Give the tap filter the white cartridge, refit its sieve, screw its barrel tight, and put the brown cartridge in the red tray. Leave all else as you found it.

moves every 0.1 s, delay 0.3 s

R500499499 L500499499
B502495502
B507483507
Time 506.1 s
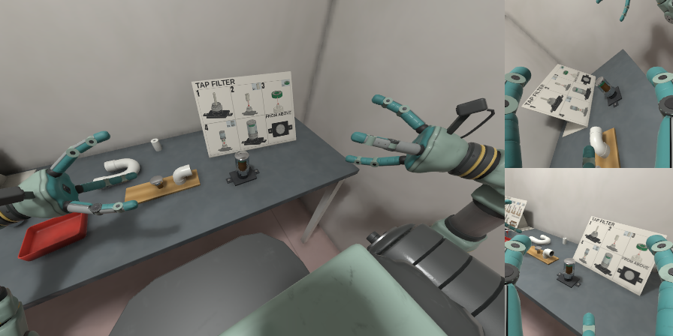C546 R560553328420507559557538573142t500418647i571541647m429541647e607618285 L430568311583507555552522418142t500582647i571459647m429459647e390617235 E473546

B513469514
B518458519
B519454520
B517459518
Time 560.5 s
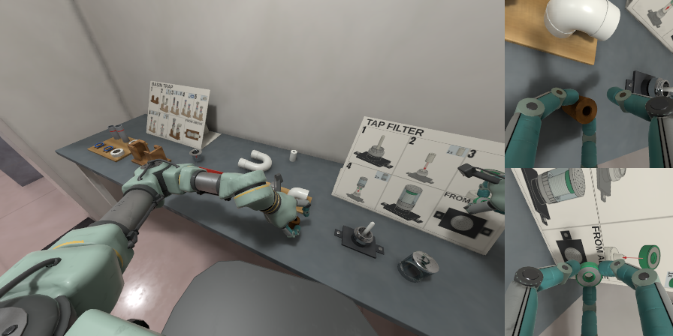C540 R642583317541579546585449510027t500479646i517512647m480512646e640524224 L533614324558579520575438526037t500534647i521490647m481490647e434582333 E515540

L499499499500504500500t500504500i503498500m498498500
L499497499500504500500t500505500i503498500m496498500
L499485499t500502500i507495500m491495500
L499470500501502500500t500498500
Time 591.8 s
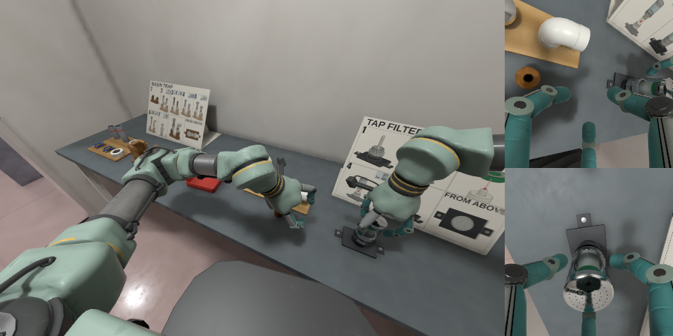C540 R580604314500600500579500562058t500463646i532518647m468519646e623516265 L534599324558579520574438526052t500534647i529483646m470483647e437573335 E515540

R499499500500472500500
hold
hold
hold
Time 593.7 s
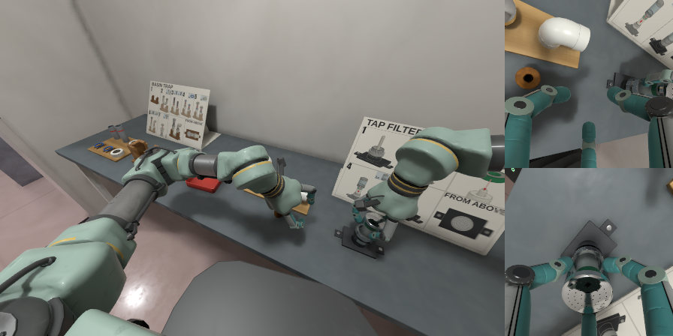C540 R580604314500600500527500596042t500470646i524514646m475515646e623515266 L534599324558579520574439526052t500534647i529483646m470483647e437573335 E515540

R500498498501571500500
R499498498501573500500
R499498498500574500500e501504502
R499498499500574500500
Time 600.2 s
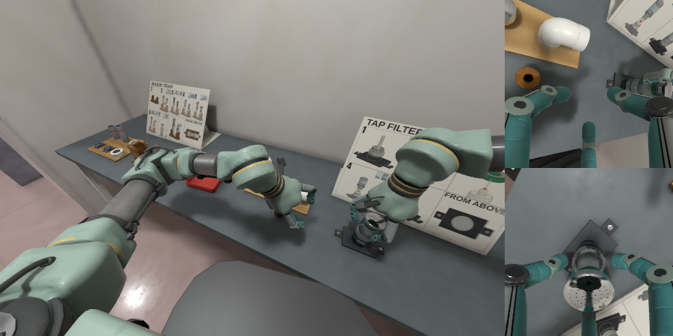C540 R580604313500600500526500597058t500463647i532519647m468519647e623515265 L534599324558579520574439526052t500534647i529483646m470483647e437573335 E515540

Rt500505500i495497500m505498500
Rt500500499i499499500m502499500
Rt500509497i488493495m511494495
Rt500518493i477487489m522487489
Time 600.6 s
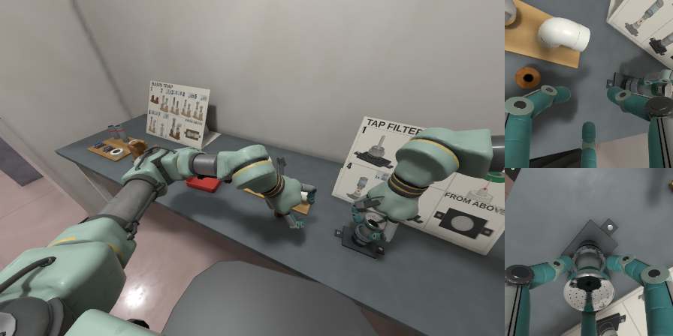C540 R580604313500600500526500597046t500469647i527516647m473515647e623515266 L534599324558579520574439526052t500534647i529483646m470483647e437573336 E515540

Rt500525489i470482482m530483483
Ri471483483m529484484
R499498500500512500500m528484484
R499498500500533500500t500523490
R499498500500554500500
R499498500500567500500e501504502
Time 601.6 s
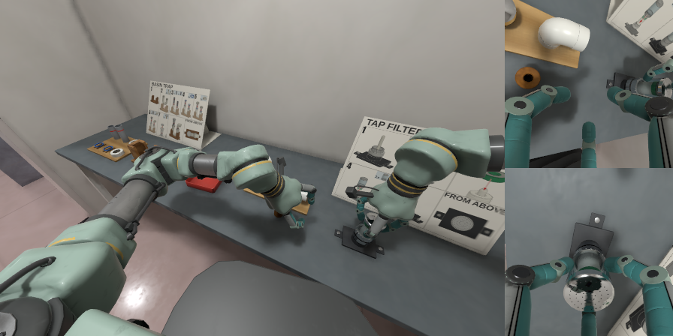C540 R580604313500600500586500551042t500471646i525515646m475514646e623516266 L534599324558579520574439526052t500534647i529483646m470483647e437573336 E515540

R499498500500573500500
R499499500500574500500e501504502
R499499500500574500500i472482484
R499499500501574500500e502506502
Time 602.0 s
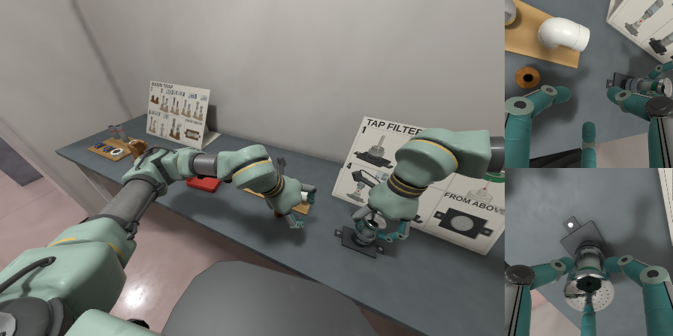C540 R580605313500600500599500483042t500471646i525515646m475514646e623516266 L534599324558579520574439526052t500534647i529483646m470483647e437573336 E515540

R499498500501573500500
R499498500501573500500e501505502
R499498500500573500500
R499499500500574500500e501505502
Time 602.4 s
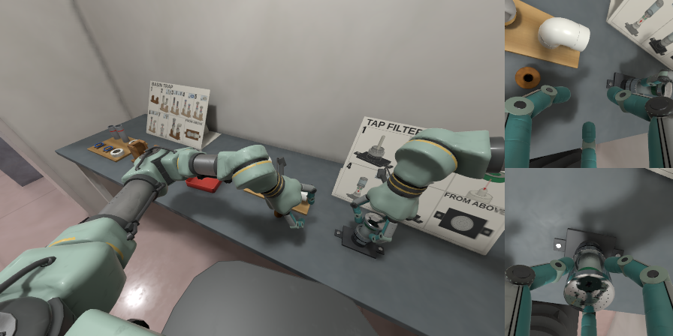C540 R580605314500600500546500411042t500471646i525515646m475515646e624518266 L534599324558579520574439526052t500534647i529483646m470483647e437573336 E515540

R499499500500574500500
R499499500500574499500e502506502
R499498500500573499500
R499498500500573500500
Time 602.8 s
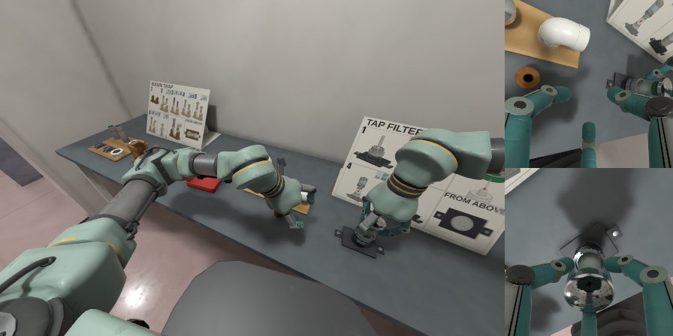C540 R580605314500600500477500403042t500471646i525515646m475515646e624519266 L534599324558579520574439526052t500534647i529483646m470483647e437573336 E515540

R499498500500573500500e502506502
R499499499501574500500
R499499499500574500500
R499498499500574500500m526482485e502506502
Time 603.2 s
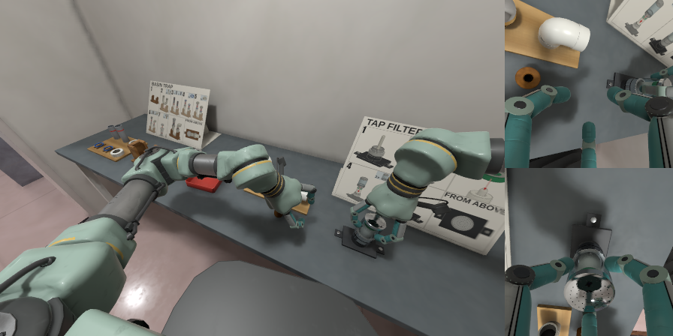C540 R580605314500600500409500458042t500471646i526515646m476515646e625520266 L534599324558579520574439526052t500534647i529483646m470483647e437573336 E515540

R499498499500561500500
R499498499500540500500
hold
hold
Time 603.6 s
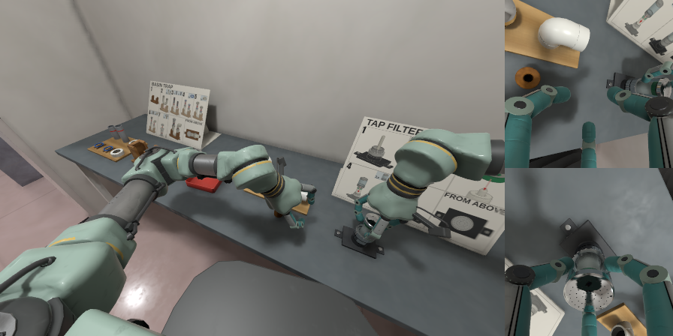C540 R580605313500600500404500526042t500471646i526515646m476514646e626522266 L534599324558579520574439526052t500534647i529483646m470483647e437573335 E515540

hold
hold
R499498500500498500500t500518493i478486489m521487490
R499498500500497500500t500506498i492495497m507495497
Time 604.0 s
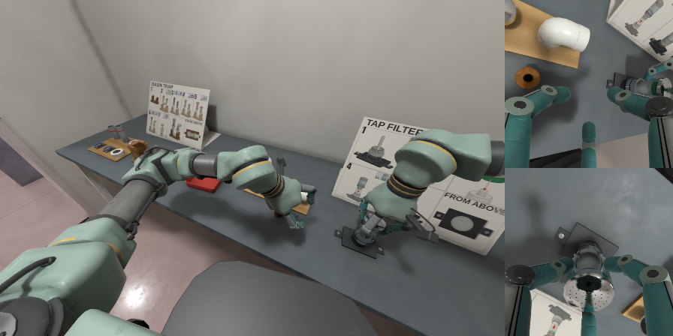C540 R580605313500600500409500542042t500471646i525515646m475514646e626522266 L534599324558579520574439526052t500534647i529483646m470483647e437573335 E515540

R499498500500496499500t500499500i501500500m499500500
R499498499501492499500t500498500i502501500m498501500
R499499499501474500500t500497500i502501500m498502500
R499499499500454500500t500497500i503502500m497502500e499500501
R499499499499438500500t500495500i505502500m496503500
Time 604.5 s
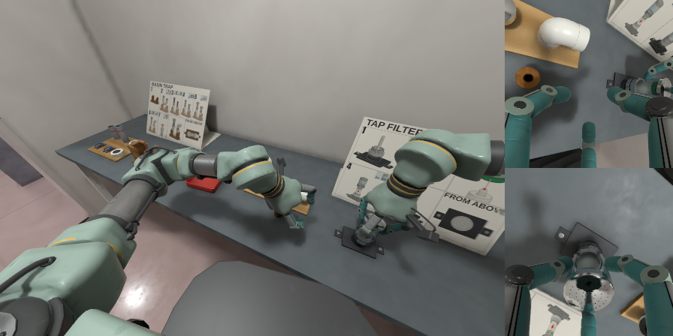C540 R580605314500600500408500539045t500469646i527516647m474514646e626522266 L534599324558579520574439526052t500534647i529483646m470483647e437573336 E515540

R499499499500431500500i504502500m496503500
R499499499500428500500t500498500i502501500e497497502
R499498499500428500500
R499498499500427499500
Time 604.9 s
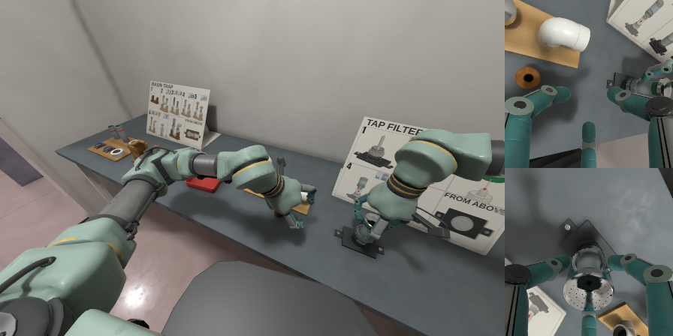C540 R580605314500600500402500482056t500464646i532518647m470517646e625520266 L534599324558579520574439526052t500534647i529483646m470483647e437573335 E515540

R500498499500427499500e497498503
R499499499500427500500
R499499499500428500500
R499499499500428500500e498499502
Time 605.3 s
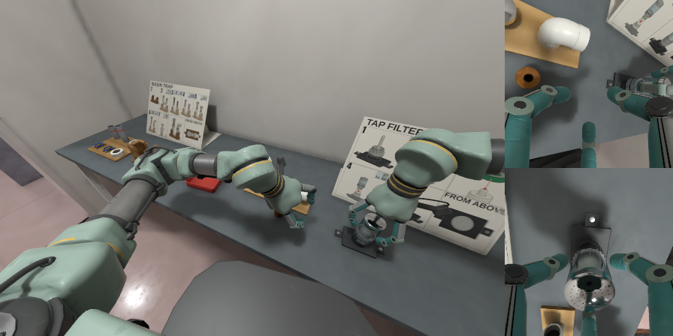C540 R580605314500600500445500416058t500463646i532519647m468519646e624519266 L534599324558579520574439526052t500534647i529483646m470483647e437573335 E515540

R499499499500428500500
R499499499500427500500
R500498499500427500500e498498502
R500498499500427500500
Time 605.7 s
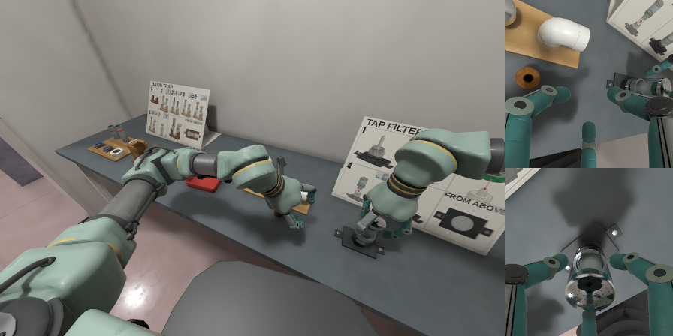C540 R580605314500600500522500402058t500463646i532519647m468519646e624518266 L534599324558579520574439526052t500534647i529483646m470483647e437573335 E515540

R500498499500428500500
R499499499500428500500e498500503
R499499499500428500500
R499499499500427500500
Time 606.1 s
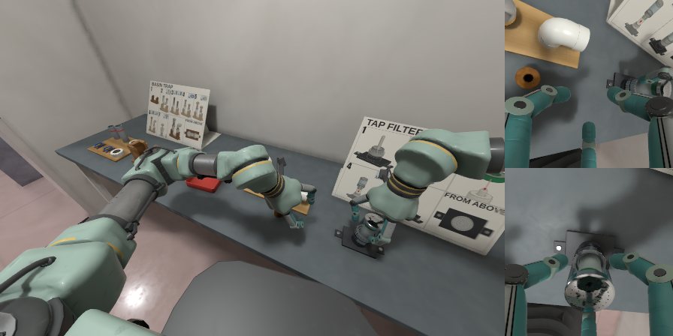C540 R580605314500600500580500440058t500463646i532519647m468519646e623517266 L534599324558579520574438526052t500534647i529483646m470483647e437573335 E515540

R499499499500427500500e498500502
R499498499500427500500
R499499499500427500500
R499498499500428500500e498500503
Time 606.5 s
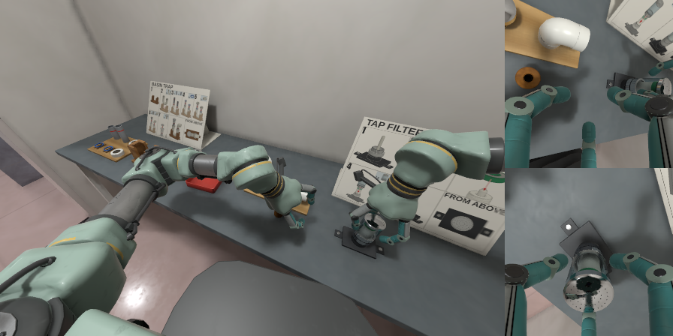C540 R580605314500600500599500516058t500463646i532519647m468519646e623516266 L534599324558579520574439526052t500534647i529483646m470483647e437573335 E515540

R499499499500431499500
R499499499500450499500
R499499499500471500500
R499498500500489500500
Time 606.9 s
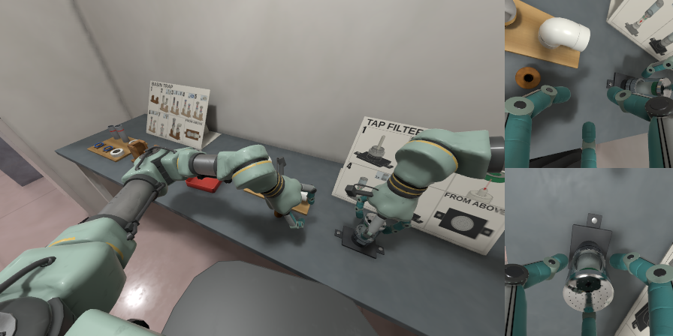C540 R580605313500600500549500587058t500463646i532519647m468519646e623516266 L534599324558579520574438526052t500534647i529483646m470483647e437573335 E515540

hold
hold
R500499499
Rt500504500i495497500m503498500
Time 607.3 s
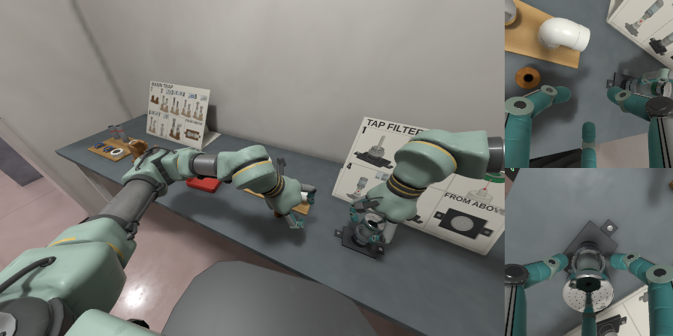C540 R580605314500600500526500597058t500463646i532519647m468519646e622515266 L534599324558579520574439526052t500534647i529483646m470483647e437573335 E515540

hold
Rt500504500m503498500
Rt500504500i495497500m503498500
Rt500504500i495497500m503498500
Rt500499500m503498500
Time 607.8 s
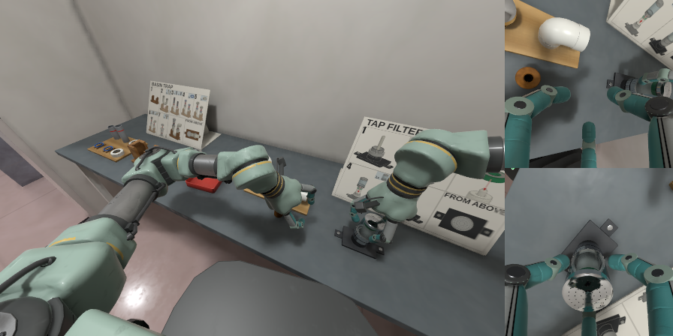C540 R580605314500600500526500597050t500467646i528516647m471517646e622515266 L534599324558579520574439526052t500534647i529483646m470483647e437573335 E515540

Rt500499500i500500499m503498501
Rt500506498i493496497m505497498
Rt500516495i481489492m516491493
Rt500524491i471484485m526485486
R499498499500512500500t500524490i470483483m528484485
R499498499500533500500e502504501
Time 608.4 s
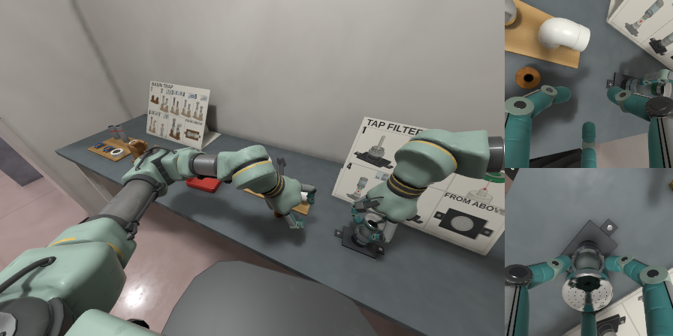C540 R580605314500600500526500597044t500469646i525514646m475515646e622515266 L534599324558579520574439526052t500534647i529483646m470483647e437573335 E515540

R500498499500553500500m527483485
R500498499501565500500
R499498499501570500500e501503501
R499498499500572500500
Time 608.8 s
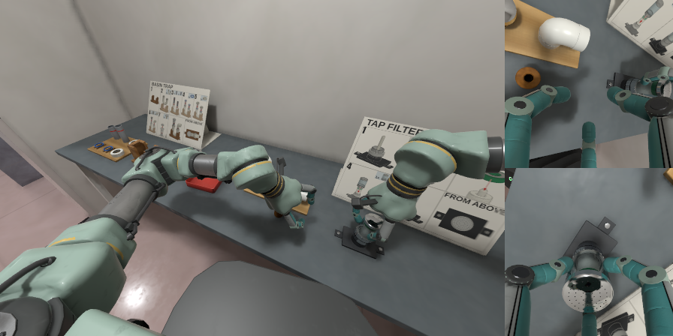C540 R580605313500600500551500586042t500470646i524514646m475515646e623516266 L534599324558579520574439526052t500534647i529483646m470483647e437573335 E515540

R499498499500572500500
R499498499500572500500e501504502
R499498499500572500500
R499498499500572500500
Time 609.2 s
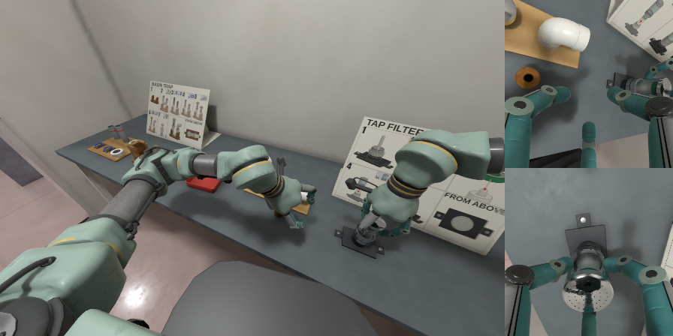C540 R580605314500600500597500525042t500470646i524514646m475515646e623516266 L534599324558579520574439526052t500534647i529483646m470483647e437573335 E515540

R499498499500572500500e501504502
R499498499500572499500
R499498499500572499500e501505502
R499498500500572499500
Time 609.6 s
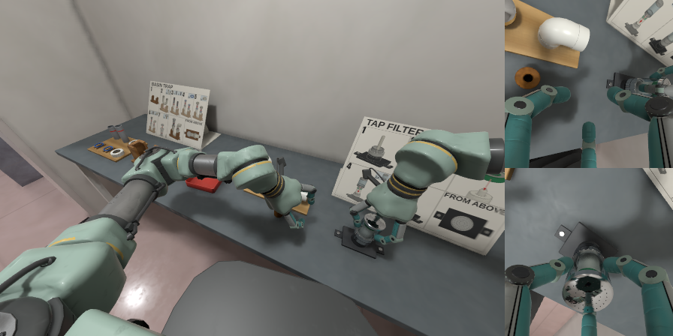C540 R580605313499600500586500449042t500470646i524514646m475515646e623517266 L534599324558579520574439526052t500534647i529483646m470483647e437573335 E515540

R499498500501572500500
R499498500501572500500e501505502
R499498500501572500500
R499498500500572500500
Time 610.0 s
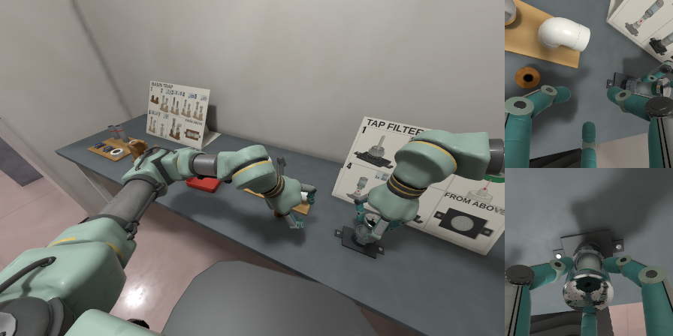C540 R580605313500600499523499403042t500471646i524515646m475515646e624518266 L534599324558579520574439526052t500534647i529483646m470483647e437573336 E515540

R499498500500568500500e501506503
R499498500500562500500
R499498500500553500500
R499498500500545500500
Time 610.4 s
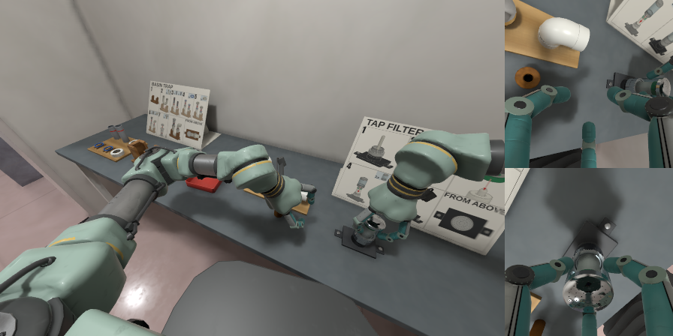C540 R580605313500600500440500420042t500471646i524515646m475515646e625519266 L534599324558579520574439526052t500534647i529483646m470483647e437573336 E515540

R499498500500537499500
R500498500500529499500i470483482e501504502
R500498500501524499500
R500498500501521500500
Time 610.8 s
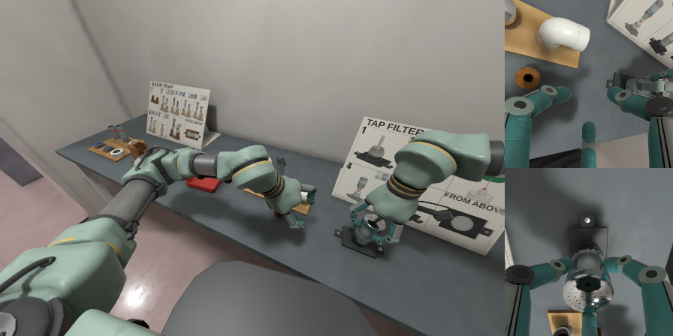C540 R580606313500600500411499455042t500471646i524514646m475516646e625520266 L534599324558579520574439526052t500534647i529483646m470483647e437573336 E515540

R500498500501521500500i469485483m526482485
R500498500500520500500
R500498500500520500500m525481485
R500498500500520500500
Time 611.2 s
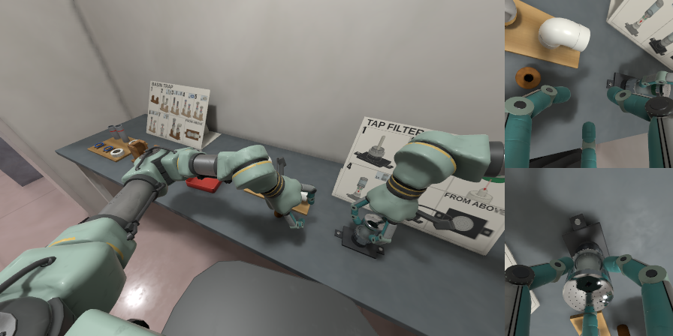C540 R580606313500600500402500478042t500471646i525513646m476516646e626521266 L534599324558579520574439526052t500534647i529483646m470483647e437573336 E515540

R500498500500521500500
R500498500500521500500i468487482m524480485
R500499499500521500500
R500499499500521500500i465490482m521478486
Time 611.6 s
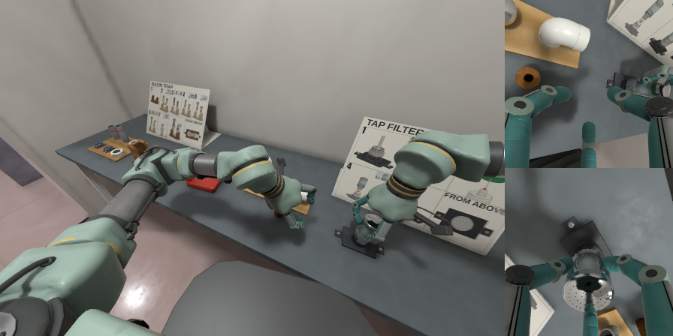C540 R580606313500600500400500500042t500471646i526513646m477517646e626521266 L534599324558579520574439526052t500534647i529483646m470483647e437573335 E515540

R500498499500519500500
R499498499500515500500i463493482m519475486e501503501
R499499499500496500500i462495482m519472486
hold
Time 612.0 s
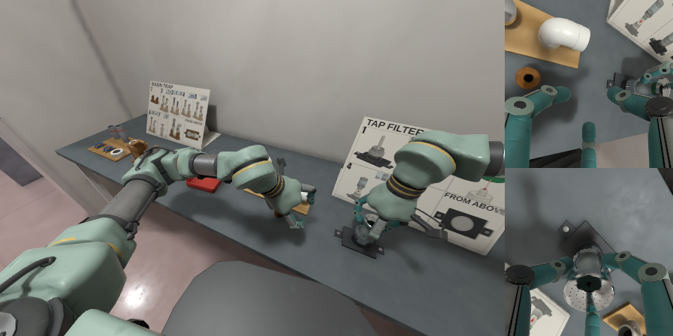C540 R580606313500600499403500523042t500471646i528509646m479520645e626521266 L534599324558579520574439526052t500534647i529483646m470483647e437573335 E515540

Ri463498482m518470486
hold
hold
R500499502501499499500t500513496i480494492m513483494
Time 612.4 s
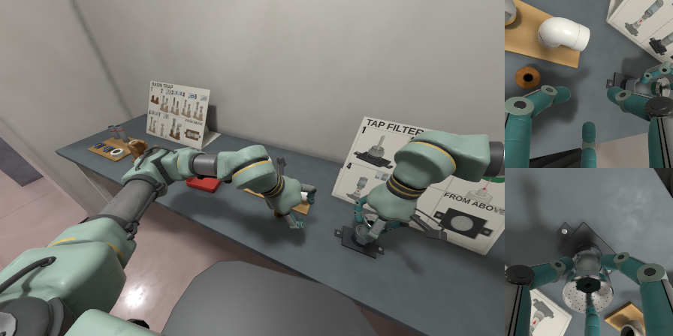C540 R580606313500600499402500518042t500471646i525510646m476519646e626522266 L534599324558579520574438526052t500534647i529483646m470483647e437573336 E515540

R500499503501497499500t500501500i498500500m502498500
R500499504501496499500t500499500i501501500m499501500
R500499504501492500500t500498500i502502500m498501500
R500499503501476500500t500497500i501502500m497501500
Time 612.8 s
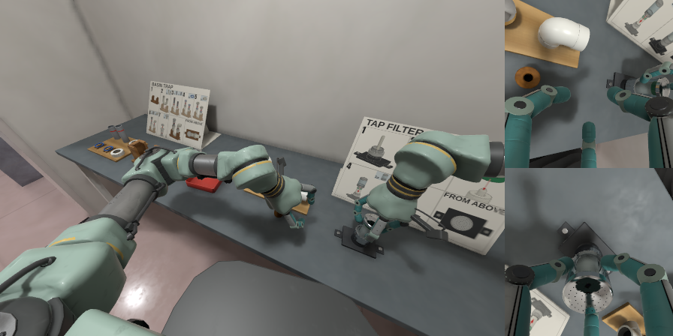C540 R580605313500600500401500515044t500470646i527510647m476520647e626521266 L534599324558579520574438526052t500534647i529483646m470483647e437573336 E515540

R499499501500457500500t500494500i503505500m495502500
R499499500500442499500t500496500i502506499m495500500e497497503
R499499499500436499500t500497500i502505499m496499500
R499499499500434499500m497498500
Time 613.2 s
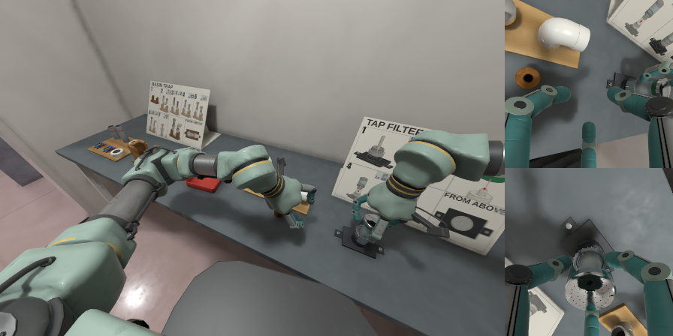C540 R580606314500600501400500494052t500466646i531514647m473521647e625521266 L534599324558579520574439526052t500534647i529483646m470483647e437573335 E515540

R499499499500433499500i500501500e497497502
R499498499500433499500m499499500
R499498499500433500500
R499498499500433500500e498499502
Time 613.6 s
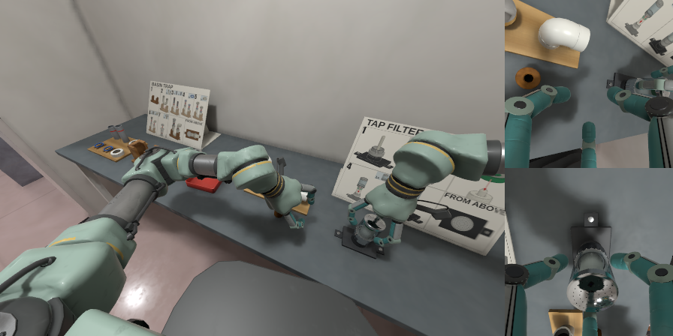C540 R580606314500600501429501430058t500463646i533519646m469519647e624519266 L534599324558579520574439526052t500534647i529483646m470483647e437573335 E515540

R499499499500436500500
R499499499500453499500
hold
hold
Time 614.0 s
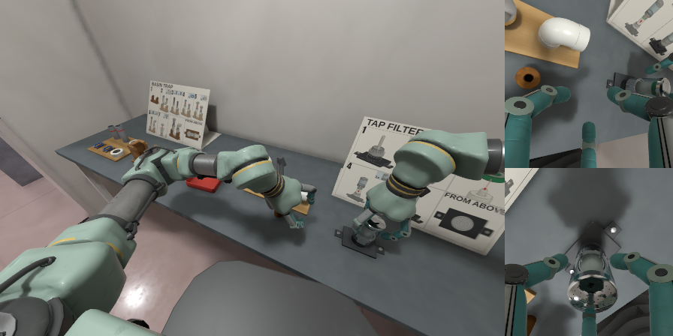C540 R580606314500600501495501400058t500463646i533519646m468519647e624518266 L534599324558579520574438526052t500534647i529483646m470483647e437573335 E515540

R500498499500497500500
hold
hold
R499499499
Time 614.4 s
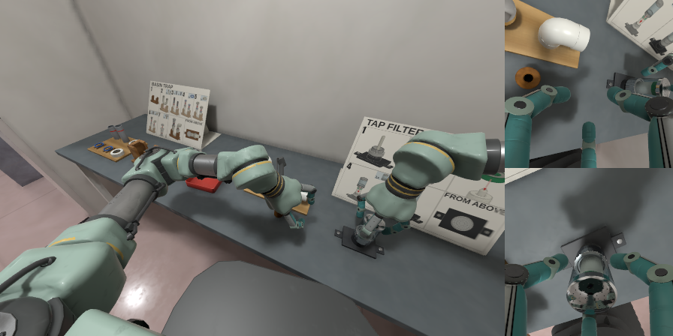C540 R580606314500600501518501402058t500463646i533519646m468519647e623518266 L534599324558579520574439526052t500534647i529483646m470483647e437573335 E515540

Rt500504500i496498500m504497500
hold
Rt500504500m504497500
Rt500504500i496498500m500499500
Rt500504500i496498500m499500500
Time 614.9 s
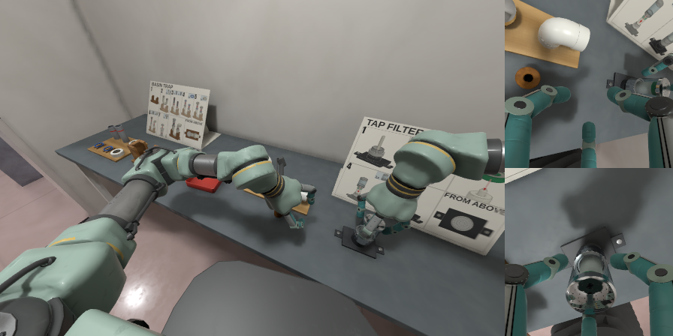C540 R580606314500600501518501402054t500465646i531518646m470518647e624518266 L534599324558579520574439526052t500534647i529483646m470483647e437573335 E515540

Rt500504500
Rt500504500i501500500
Rt500504500
Rt500499500i500499500m501500500
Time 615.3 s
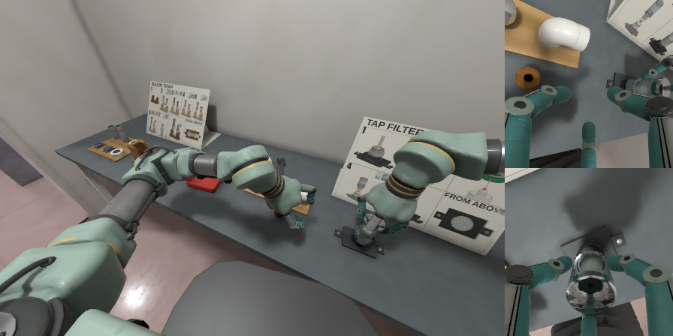C540 R580606314500600501518501402047t500471646i527516647m470517647e623518266 L534599324558579520574439526052t500534647i529483646m470483647e437573335 E515540

Rt500508497i488493496m512493496
Rt500517493i477487490m523487490
Rt500523489i470483484m530483484
R499498498500503500500
R499498497500509500500t500521490m529484485
R499498497500515500500
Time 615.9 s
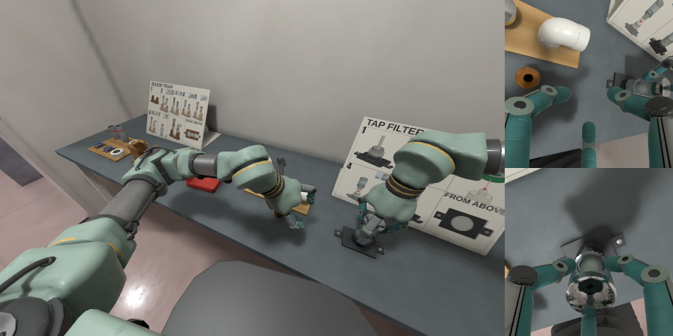C540 R580606314500600501518501402042t500474646i526515646m472516646e623518266 L534599324558579520574439526052t500534647i529483646m470483647e437573335 E515540

R499498497500519500500
R499498497500520500500e501504501
R499498497500520500500i468488484m525482486
R500498497500521500500i467491484m523480486
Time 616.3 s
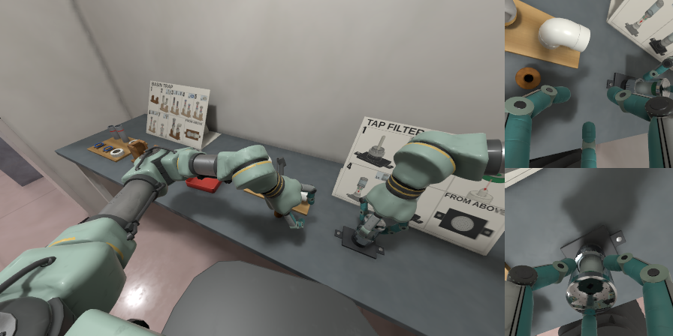C540 R580606314500600501505501400042t500474646i528512646m475517646e624518266 L534599324558579520574439526052t500534647i529483646m470483647e437573335 E515540

R500498497500521500500
R500498497500519500500i465495484m520476487
R499498499500499500500i464497484m518474486
Ri463499484m517472486
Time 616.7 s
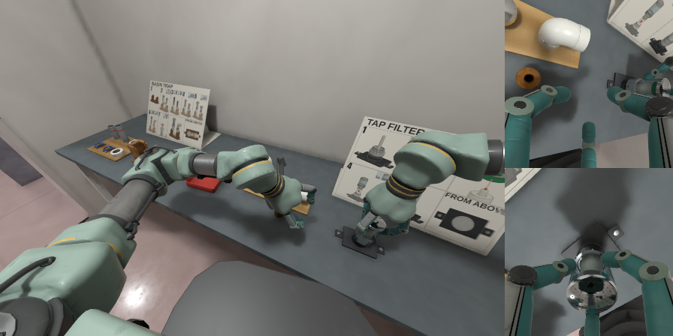C540 R580606314500600501485501401042t500474646i530507645m478521645e624518266 L534599324558579520574439526052t500534647i529483646m470483647e437573335 E515540

Ri462500484m516471486
hold
Ri463499484m518472486
R499498498t501520491i466496485m520476487
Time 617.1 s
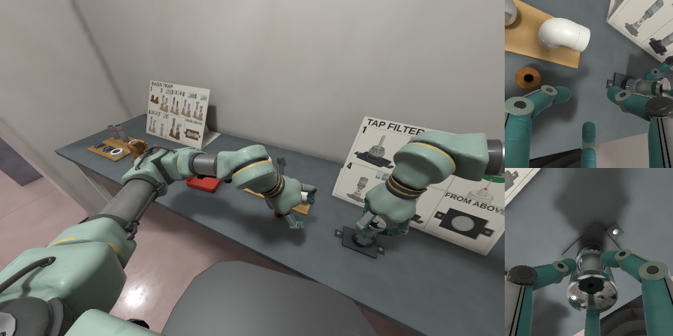C540 R580606314500600501487501401041t500474646i529508646m477519645e624518266 L534599324558579520574439526052t500534647i529483646m470483647e437573335 E515540

R499498498500501500500t500509497i484497495m510491496
R499498498500498500500t500499500i500500501m500501500
R499499498500496500500t500498500i501501500m499501500
R499499498500494500500t500497500i502502500m497501500
R499492499t500497500i502503500m497501500 L495500505500499500500
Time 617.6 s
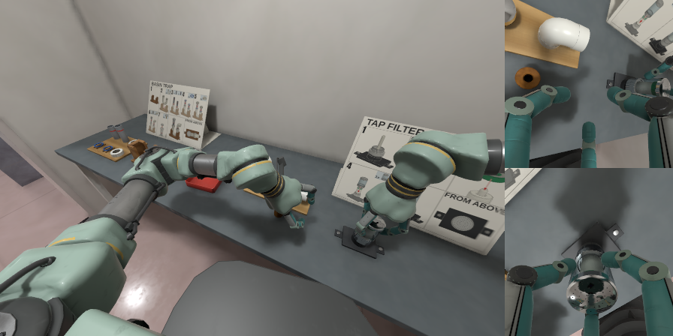C540 R580606314500600501488501401043t500473646i530508646m476520646e624518266 L534599324558579520574439526052t500534647i529483646m470483647e437573335 E515540

R499481499500497500500t500489500i507508500m491503500 L490501513500498500500
R499466500502498499500t500480500i512513500m483506500e498485490 L485502520500496500500
R499453499504496498500t500475500i518516500m478509500e496479485 L483502523500496500500
R503447500508492494500t500477500i518515500m478510500e497474478 L482503524500495500500
